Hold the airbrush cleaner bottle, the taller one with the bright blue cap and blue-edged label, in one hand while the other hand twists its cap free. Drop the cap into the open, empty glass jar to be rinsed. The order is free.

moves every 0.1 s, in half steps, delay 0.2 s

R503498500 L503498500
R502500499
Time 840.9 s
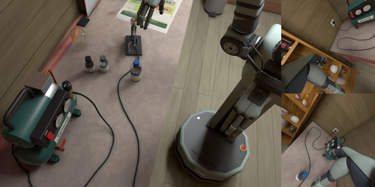C557 R515621406500600500438500421081t513490603i518589604m503590605r489590602e587576408 L566627318500600501562500578080t513510603i518411604m503411605r489410602e649585336

R495506494497506500500 L504500502
R484516487492514499500e496502495
R472526479487524498500e496502495
R464540476483532496500e494502492
R456554477483538496500e491502487
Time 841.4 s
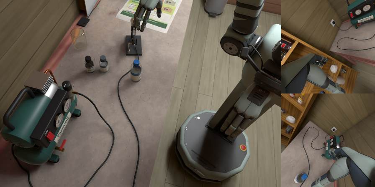C557 R512623404501600496433498426081t513490603i518589604m503590605r489590602e586576408 L566627318500600501562500578080t513510603i518411604m503411605r489410602e648585336

R455570481488544495500e490504485
R462582490492548494500e491504484
R473592499498550494500e492504481
R486594512505548496500e493504480
R498592523512542498500e492506481
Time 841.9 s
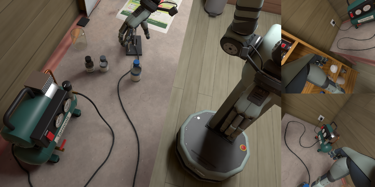C557 R501641399502599483409495458081t513490603i518589604m503590605r489590602e584577405 L566627318500600501562499578080t513510603i518411604m503411605r489410602e648585336

R509584529516536500500e493506482
R516572531518530500500e493504485
R520554530517524499500e494504487
R518536524513516500500e494504490
R513520515508508501500e496502493
